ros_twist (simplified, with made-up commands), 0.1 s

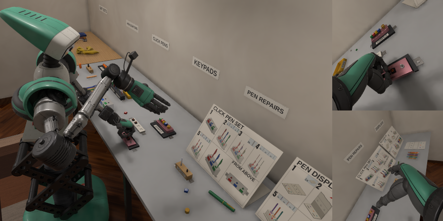R 476 -291 409, 66 46 -59, 43 -88 -20, 96, tips 15 -12 123, 21 106 124, 4 106 125, -13 107 122, -28 104 102. L 379 -47 19, 1 0 -100, -94 -34 0, 0, tips 18 -37 103, 19 -54 104, 7 -44 72, -10 -41 64, -21 -39 58. Base. Camera 223 -1138 919, 27 79 -54, 95 -29 6

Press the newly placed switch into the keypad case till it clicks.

right_twist: {linear: {x: 0.000, y: 0.000, z: 0.000}, angular: {x: 0.00, y: 0.00, z: 0.00}}
right_gripper: {position: 0.096}
right_thumb: {thumb_x: 0.000, thumb_y: 0.000, thumb_z: 0.000}
right_index: {index_x: 0.000, index_y: 0.000, index_z: 0.000}
right_middle: {middle_x: 0.000, middle_y: 0.000, middle_z: 0.000}
right_ring: {ring_x: 0.000, ring_y: 0.000, ring_z: 0.000}
right_little: {little_x: 0.000, little_y: 0.000, little_z: 0.000}
left_twist: {linear: {x: 0.001, y: 0.003, z: -0.024}, angular: {x: 0.00, y: 0.00, z: 0.00}}
left_gripper: {position: 0.000}
left_thumb: {thumb_x: 0.000, thumb_y: 0.000, thumb_z: 0.000}
left_index: {index_x: 0.000, index_y: 0.000, index_z: 0.000}
left_middle: {middle_x: 0.000, middle_y: -0.001, middle_z: -0.017}
left_ring: {ring_x: 0.000, ring_y: 0.000, ring_z: -0.016}
left_little: {little_x: 0.000, little_y: 0.000, little_z: 0.000}
cmd_vel: {linear: {x: 0.000, y: 0.000}, angular: {z: 0.00}}
